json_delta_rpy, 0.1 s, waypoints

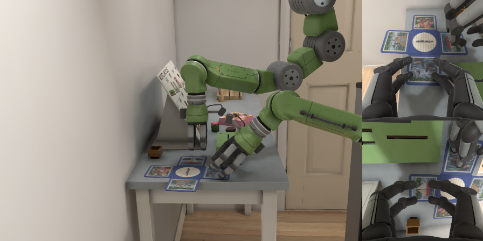R 488 -195 38, 4 8 -100, 41 91 9, 20, tips 18 -18 131, 18 18 131, -18 19 131, -18 -19 131. L 471 -74 28, 62 -34 -70, -48 -87 -1, 42, tips 18 29 147, 18 -29 147, -18 -29 146, -18 28 146. Base. Camera 880 860 457, -29 -92 -27, -95 32 -5

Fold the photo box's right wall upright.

{"right": {"position": {"x": -7.9, "y": -19.3, "z": -1.4}, "rotation": {"roll": 0.1, "pitch": 0.2, "yaw": -0.3}, "thumb": {"thumb_x": 0.0, "thumb_y": -0.4, "thumb_z": 0.5}, "index": {"index_x": 0.0, "index_y": -0.3, "index_z": -0.1}, "middle": {"middle_x": 0.0, "middle_y": -0.3, "middle_z": -0.1}, "ring": {"ring_x": 0.0, "ring_y": 0.0, "ring_z": -0.2}}, "left": {"position": {"x": -1.2, "y": 1.0, "z": -7.2}, "rotation": {"roll": 0.2, "pitch": 0.3, "yaw": 0.1}, "index": {"index_x": 0.0, "index_y": 0.0, "index_z": 0.4}, "middle": {"middle_x": 0.0, "middle_y": 0.3, "middle_z": 0.8}, "ring": {"ring_x": 0.0, "ring_y": 0.8, "ring_z": 1.2}}, "base": {"forward": 0.2, "left": -0.3, "turn_left": 0.0}}
